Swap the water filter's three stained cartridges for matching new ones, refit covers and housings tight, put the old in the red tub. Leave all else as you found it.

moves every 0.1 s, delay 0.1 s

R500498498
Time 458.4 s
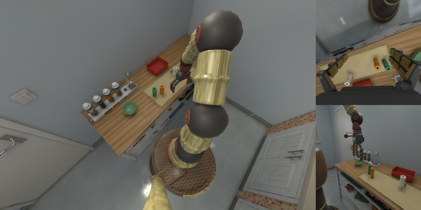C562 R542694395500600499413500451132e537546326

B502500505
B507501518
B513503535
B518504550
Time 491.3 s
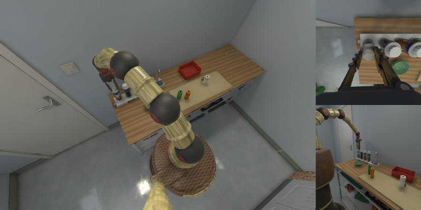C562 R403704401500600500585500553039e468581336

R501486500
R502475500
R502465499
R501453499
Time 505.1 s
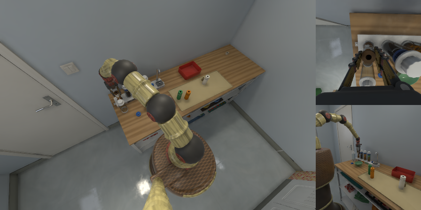C562 R403727401500600500584500555039e464595340

hold
hold
hold
R501493499
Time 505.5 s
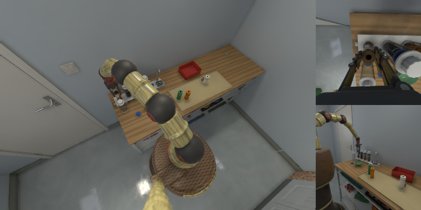C562 R403727401500600500584500555039e464595340

R501487499
R502477500
R502468499
R501456499
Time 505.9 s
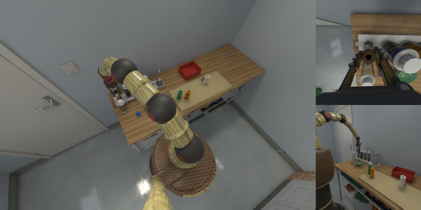C562 R403721400500600500584500555039e466589338

R501450499
R502446500
R502446500
R501446500
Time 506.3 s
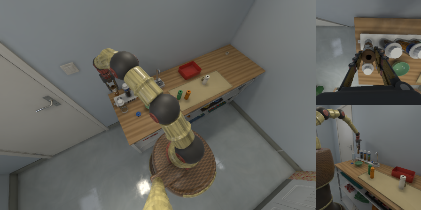C562 R403700401500600501584500555039e469577334

R501448500
R501455500
R501463500
R502476499
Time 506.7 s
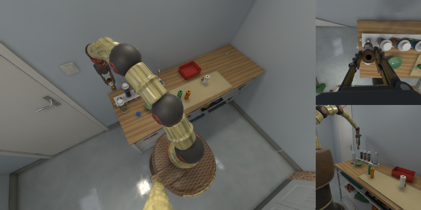C562 R403679401500600501584500555039e473569331

R501484500
R502492499
hold
hold
